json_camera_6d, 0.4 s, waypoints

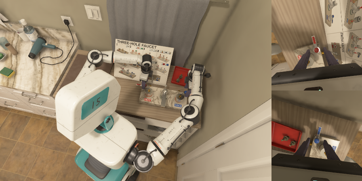R 363 5 1192, 1 50 87, -12 86 -49, 59. L 68 -49 1225, 1 50 86, 31 -82 48, 59. Base. Camera 1115, -1 -50 -86
{"right": {"position": [0.363, 0.005, 1.192], "rotation": [0.992, 0.102, -0.070, -0.123, 0.862, -0.492], "gripper": 0.059}, "left": {"position": [0.068, -0.049, 1.225], "rotation": [-0.951, -0.265, 0.162, 0.311, -0.822, 0.478], "gripper": 0.059}, "base": [0.000, 0.000, 0.000]}

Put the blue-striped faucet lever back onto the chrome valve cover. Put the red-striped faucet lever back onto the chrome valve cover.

{"right": {"position": [0.364, 0.019, 1.214], "rotation": [0.993, 0.094, -0.065, -0.114, 0.863, -0.493], "gripper": 0.059}, "left": {"position": [0.068, -0.034, 1.249], "rotation": [-0.951, -0.265, 0.162, 0.310, -0.821, 0.479], "gripper": 0.059}, "base": [0.000, 0.000, 0.000]}
